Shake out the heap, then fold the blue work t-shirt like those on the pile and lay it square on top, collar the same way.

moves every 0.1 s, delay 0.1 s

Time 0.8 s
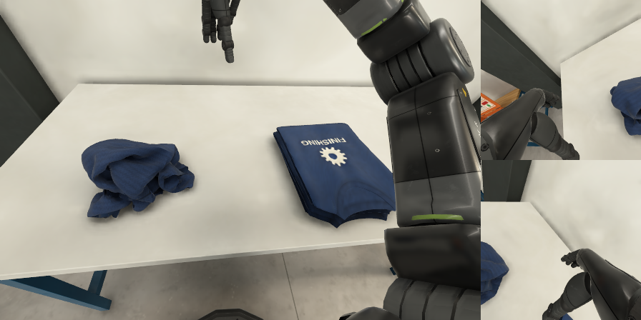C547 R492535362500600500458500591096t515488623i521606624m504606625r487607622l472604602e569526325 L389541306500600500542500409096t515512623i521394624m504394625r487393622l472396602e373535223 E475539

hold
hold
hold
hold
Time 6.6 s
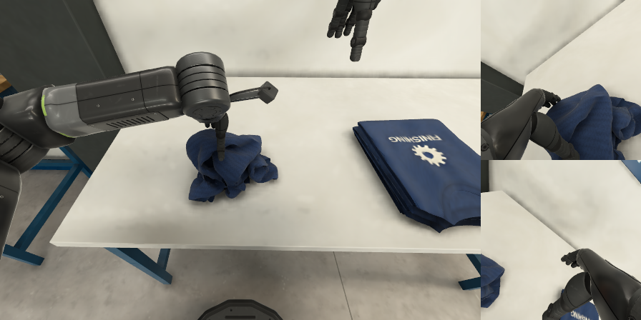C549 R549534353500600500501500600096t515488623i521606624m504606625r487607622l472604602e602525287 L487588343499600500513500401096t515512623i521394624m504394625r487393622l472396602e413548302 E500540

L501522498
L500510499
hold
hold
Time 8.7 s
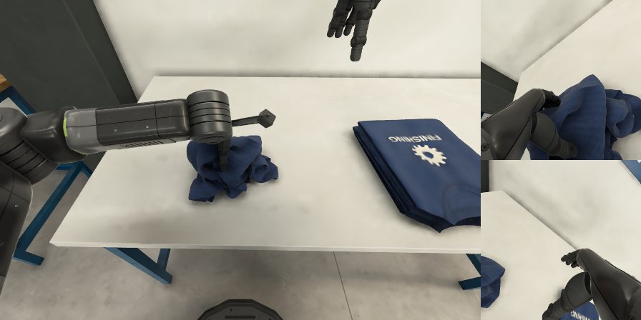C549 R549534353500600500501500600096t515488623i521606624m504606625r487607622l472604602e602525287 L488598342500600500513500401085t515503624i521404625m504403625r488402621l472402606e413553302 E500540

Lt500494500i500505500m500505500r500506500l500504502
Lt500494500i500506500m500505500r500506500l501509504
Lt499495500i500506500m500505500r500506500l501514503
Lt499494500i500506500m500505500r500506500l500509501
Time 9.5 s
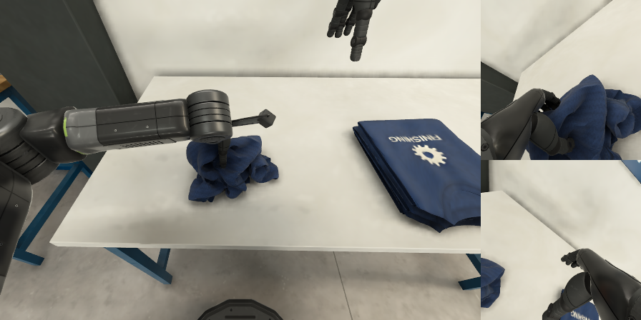C549 R549534353500600500501500600096t515488623i521606624m504606625r487607622l472604602e602525287 L488598342500600500513500401060t515492624i521418625m504416625r488416621l473419609e413553302 E500540

Lt500495500i500505500m500505500r500505500l500504500
Lt500495500i500505500m500505500r500505500l500505500
Lt500495500i500505500m500505500r500505500l500505500
Lt500495500i500505500m500505500r500505500l500505500
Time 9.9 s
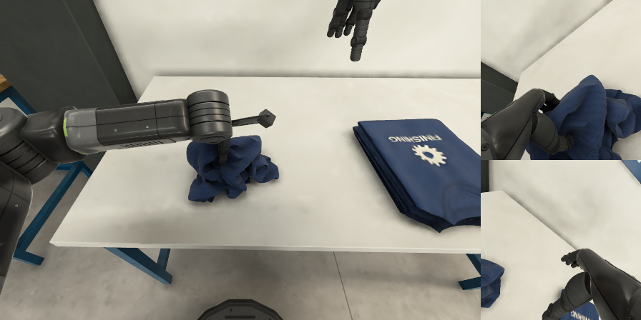C549 R549534353500600500501500600096t515488623i521606624m504606625r487607622l472604602e602525287 L488598342500600500513500401049t515487624i521423625m504422625r488422621l473425609e413553302 E500540

Lt500495500i500505500m500505500r500505500l500505500
Lt500495500i500505500m500505500r500505500l500505500
Lt500495500i500505500m500505500r500505500l500505500
Lt500495500i500505500m500505500r500505500l500505500
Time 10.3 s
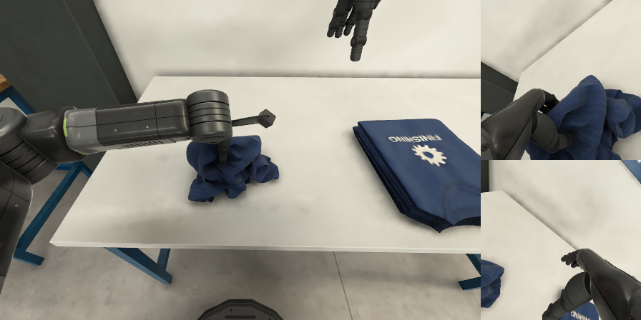C549 R549534353500600500501500600096t515488623i521606624m504606625r487607622l472604602e602525287 L488598342500600500513500401040t515483624i521428625m504428625r488428622l472431609e413553302 E500540

Lt500494500i500505500m500505500r500505500l500505500
Lt500494500i500506500m500505500r500505500l500505500
Lt500494500i500506500m500505500r500505500l500505500
Lt500493500i500507500m500505500r500505500l500505500
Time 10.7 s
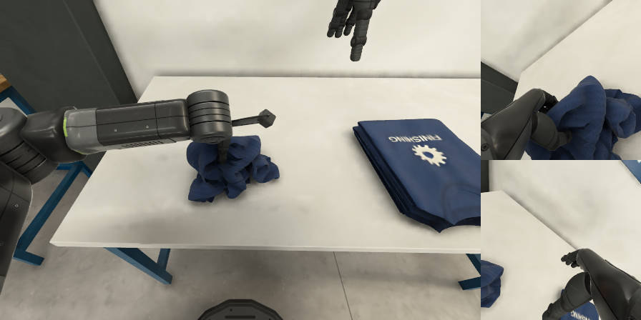C549 R549534353500600500501500600096t515488623i521606624m504606625r487607622l472604602e602525287 L488598342500600500513500401030t515479625i521433626m504434626r488434622l472437609e413553302 E500540

Lt500493500i500507500m500506500r500505500l500506500
Lt500492499i500508499m500506499r500505500l500506500
Lt500491499i500509499m500506499r500506500l501506500
Lt500496499i500508499m500506499r500506500l501506500
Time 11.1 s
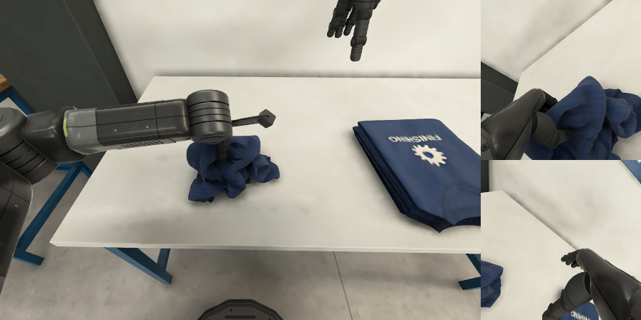C549 R549534353500600500501500600096t515488623i521606624m504606625r487607622l472604602e602525287 L488598342500600500513500401021t515475625i521440626m504440626r488439622l472444610e413553302 E500540

Lt500496499i500508499m500505500r500506499l501506500
Li500509499m500506500r500507499
Li500509498m500506499r500506499
Li500509497m500507499r500506500
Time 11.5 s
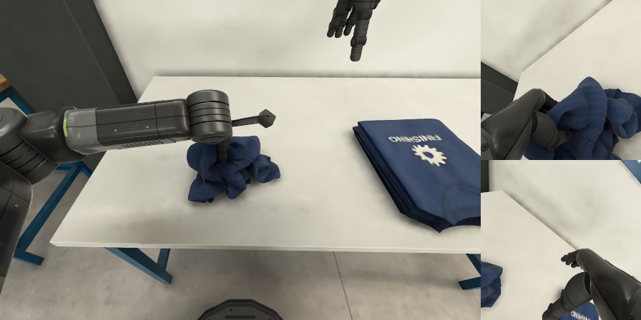C549 R549534353500600500501500600096t515488623i521606624m504606625r487607622l472604602e602525287 L488598342500600500513500401018t515478625i521445627m504445626r487446622l473451610e413553302 E500540

Li500504499m500507499r500506500
Lm500506499r500506499
Lt501481497i499507498m500503498
Lt502470492i498515494m501505496
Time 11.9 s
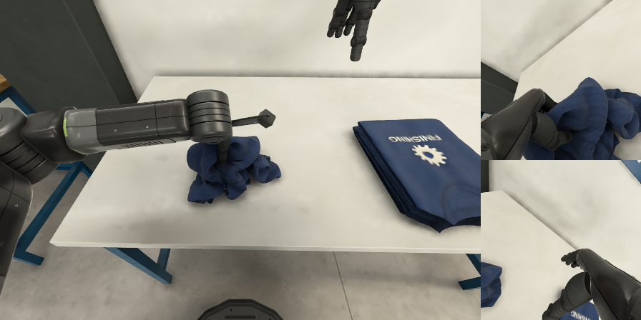C549 R549534353500600500501500600096t515488623i521606624m504606625r487607622l472604602e602525287 L488598342500600500513500401017t515480626i522448626m504449627r487450623l473451610e413553302 E500540

Lt503461487i497520491m501508495
Lt504462486i497520491m501509495r502506497
Li497520491
Lt504463486m500510495
Lt503462486r501506497
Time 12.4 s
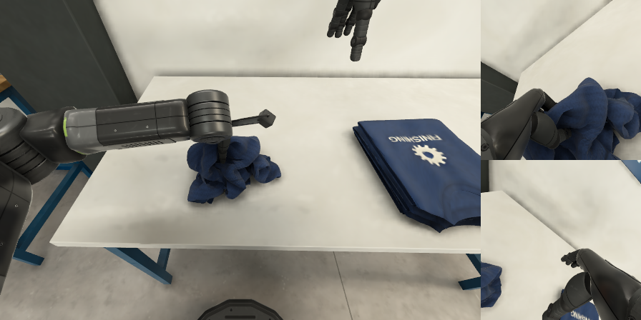C549 R549534353500600500501500600096t515488623i521606624m504606625r487607622l472604602e602525287 L488598342500600500513500401011t515475625i523449626m505449626r487450622l473451610e413553302 E500540

Lm500510495
Lm502510495
hold
hold
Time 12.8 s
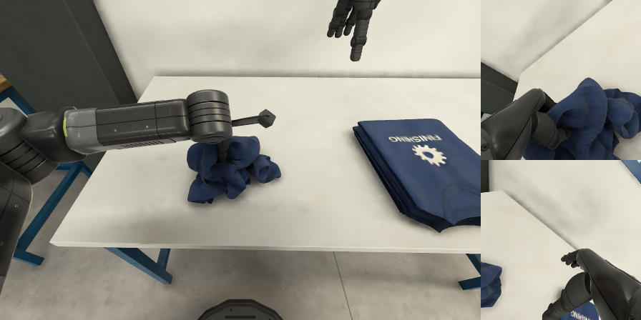C549 R549534353500600500501500600096t515488623i521606624m504606625r487607622l472604602e602525287 L488598342500600500513500401011t515475625i522449626m502450626r487451622l473451610e413553302 E500540

Lm500511495
R499497499 L500497499
R499493498e499495499 L500493499e501504498
R499486497e498489497 L500486499501500500500e502505496
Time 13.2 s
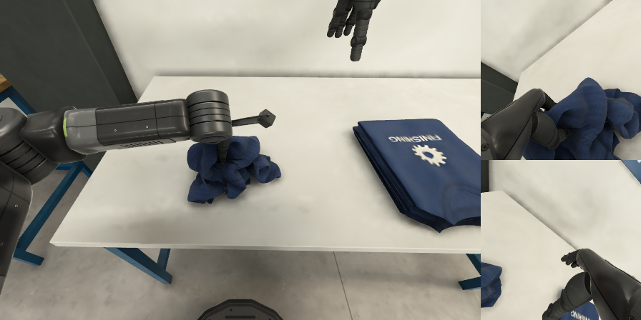C549 R549534353500600500501500600096t515488623i521606624m504606625r487607622l472604602e602525287 L488598342500600500513500401011t515475625i522450626m507450626r486451622l473451610e413553302 E500540

R499479496501500500500e498482495 L499480498e503501493
R499475497e497478495 L499475498e504495492
R499471498e495473495 L499471499e504490492
R499471499e494473496 L499470499e505488493
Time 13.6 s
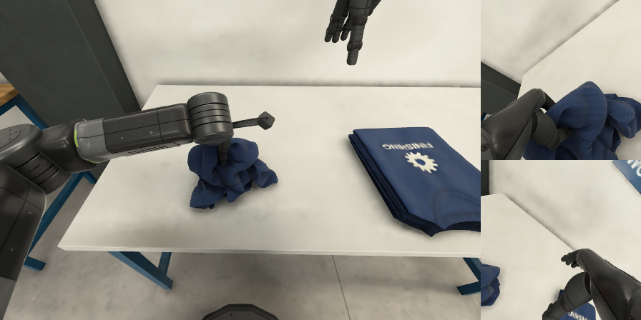C547 R549534355500600500501500600096t515488623i521606624m504606625r487607622l472604602e602524288 L488598345500600501513501401010t515475625i522450626m507450626r487451622l473451610e414559303 E500540

R500474499e495476496 L499474499e504487493
R500476499e496477496 L499476499e504486493
R500478499e497477496 L500478500e504485493
R499478499e497476496 L500477499e504484493
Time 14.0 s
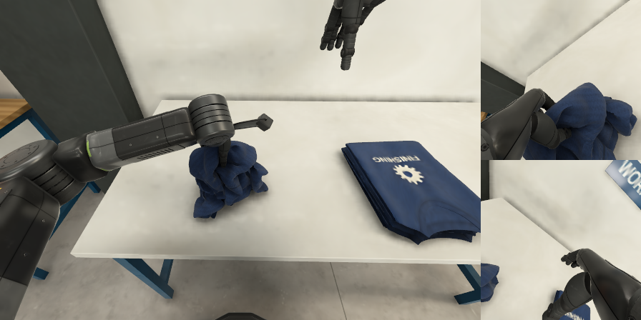C545 R549533361500600500501500600096t515488623i521606624m504606625r487607622l472604602e600526292 L488598351499600500513501401010t515475625i522450626m507450626r487451622l473451610e416565306 E500540

R499475499e497475496 L500475499e504483493
R499474500e496474496 L499474499e504483494
R499476500e497476497 L499476500e504484494
R499478499e498476497 L499477499e503484495
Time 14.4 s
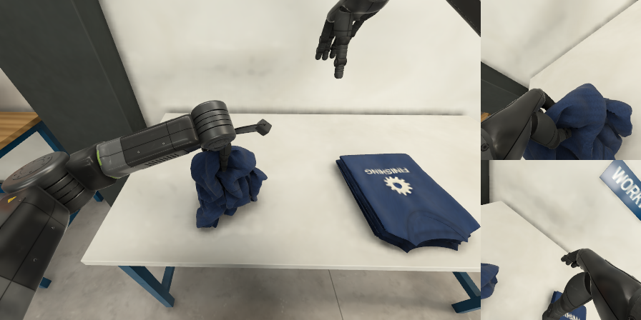C543 R549535365500600500501500600096t515488623i521606624m504606625r487607622l472604602e599526294 L488600355499600501513501401010t515475625i522450626m507450626r487451622l473451610e417568308 E500540

R499477499e498477497 L500477499e504485495
R500477499e497477498 L500476499e504484496
R500478499e498479499 L500479499e504486496
R499479499e498478499 L499478499e504486496
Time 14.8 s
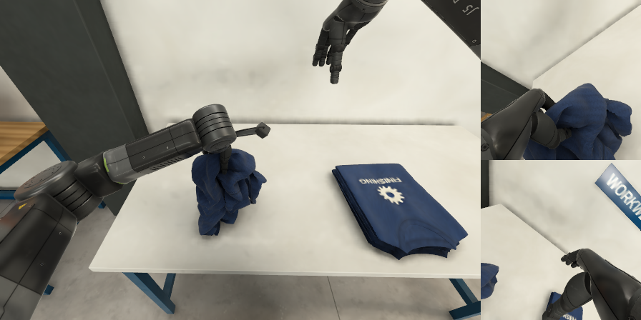C541 R549536369500600500501500600096t515488623i521606624m504606625r487607622l472604602e598527297 L488601359500600501513501401010t515475625i522450626m507450626r487451622l473451610e419573309 E500540

R499478500500500500500e498477499 L499478499e504486496
R499477500e498477499 L499477499e504486496
R499477499e498477500 L499478499e505488496
R499479499e499478500 L499478499e506490496
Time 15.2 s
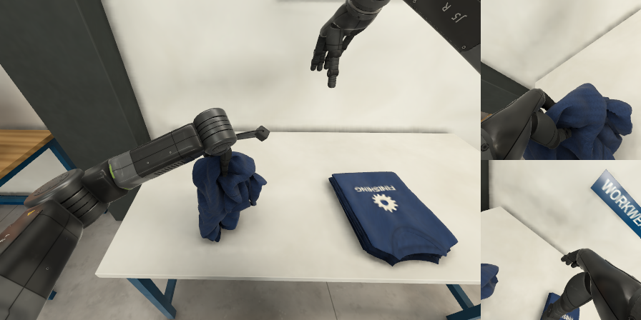C540 R549537371500600500501500600096t515488623i521606624m504606625r487607622l472604602e597528298 L488602361499600501513501401010t515475625i522450626m507450626r487451622l473451610e420577310 E500540

R499483499e501480500 L500482499e506493496
R500489499e501487500 L500488499e507499496
L499494499500499500500e506505497
hold
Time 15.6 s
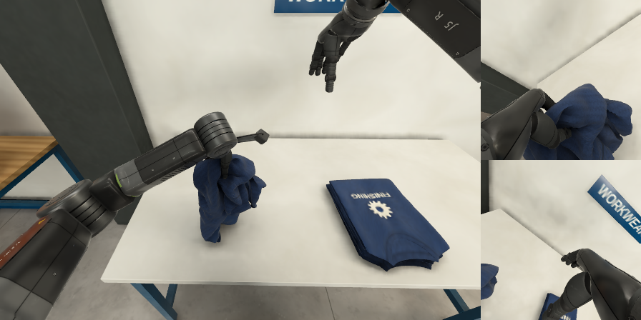C540 R549539372500600500501500600096t515488623i521606624m504606625r487607622l472604602e598529298 L488604362500600501513501401010t515475625i522450626m507450626r487451622l473451610e422582309 E500540

hold
hold
hold
hold
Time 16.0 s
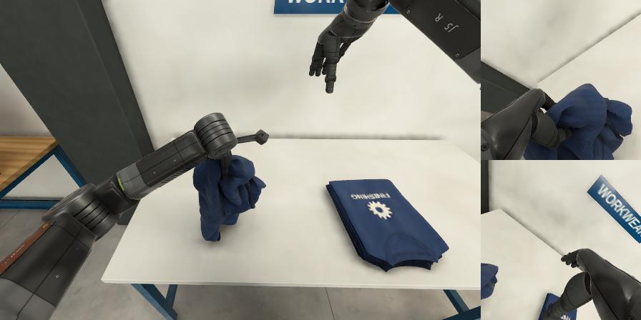C540 R549540372500600500501500600096t515488623i521606624m504606625r487607622l472604602e598529298 L488604362500600500514501401010t515475625i522450626m507450626r487451622l473451610e423584308 E500540

hold
hold
L500493499501501500500
L500486499502501500500
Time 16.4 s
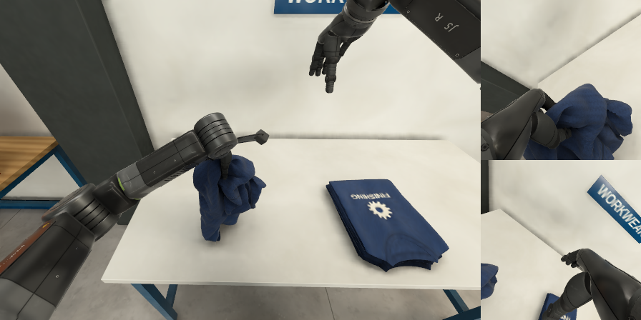C540 R549539372500600500501500600096t515488623i521606624m504606625r487607622l472604602e598529298 L488604362500600500514501401010t515475625i522450626m507450626r487451622l473451610e423584308 E500540

L500476499504501500500
L500467499506502500500
L500456499508502500500
L500448499510503500500
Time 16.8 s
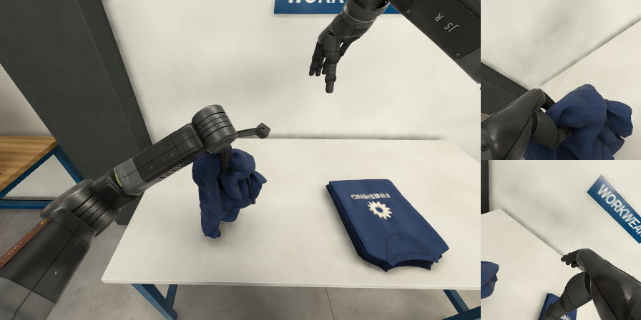C540 R549539372500600500501500600096t515488623i521606624m504606625r487607622l472604602e598529298 L488596362500600505512505401010t515475625i522450626m507450626r487451622l473451610e423581309 E500540

L500443500511503500500
L500442500511503500500e500470507
L500441500511503500500e499469506
L500441499511503500500t503462486e500469505
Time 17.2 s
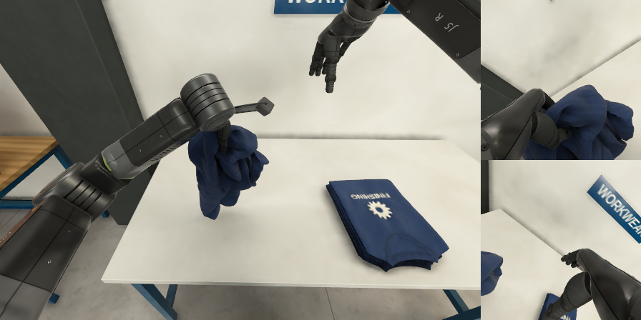C540 R549539372500600500501500600096t515488623i521606624m504606625r487607622l472604602e598529298 L489576363500598519508519402010t516475625i522449626m507450626r487451622l473451610e423571312 E500540

L500441499511504500500
L500442499511503500500
L500442500511503500500
L500441500512503500500
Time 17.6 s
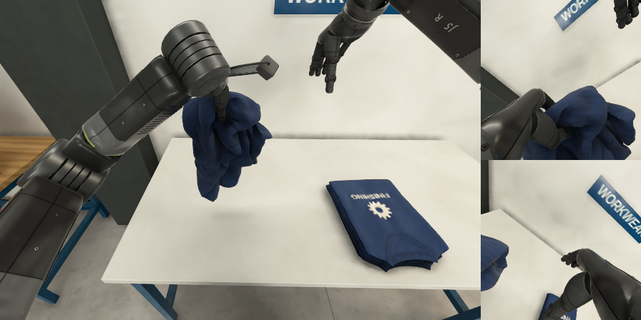C540 R549539372500600500501500600096t515488623i521606624m504606625r487607622l472604602e598529298 L489553364501595533504533406010t516475625i522449626m507450627r487451622l473451610e424560314 E500540

L500442499512504500500
L500442499512504500500e500469498
L500442499511503500500
L499441500512503500500
